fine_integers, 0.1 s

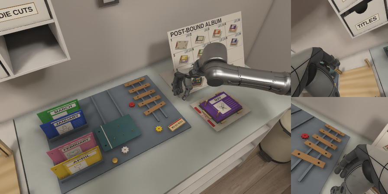R 501 -435 857, -11 25 -96, 92 -35 -19, 29, tips 15 28 134, 25 73 136, 6 73 135, -11 73 131. L 674 250 1166, 0 0 -100, -100 0 0, 104, tips 9 10 133, 25 -112 135, 7 -113 135, -11 -113 131. Base. Camera 280 118 1473, 40 -54 -74, -81 -59 0
50098,-43548,85661,-23754,-16111,-728,2851,1490,2848,13449,2459,7319,13571,621,7319,13537,-1088,7341,13104,67361,24995,116621,-22216,22210,54,10370,877,989,13310,2491,-11247,13484,652,-11254,13532,-1134,-11325,13128,0,0,0

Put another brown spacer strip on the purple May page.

53635,-40506,84550,-25382,-16872,-254,2857,1501,2834,13451,2459,7279,13572,619,7319,13533,-1088,7341,13101,67338,25035,116612,-22218,22218,18,10370,877,989,13310,2492,-11247,13484,653,-11253,13532,-1134,-11325,13128,8,-6,2
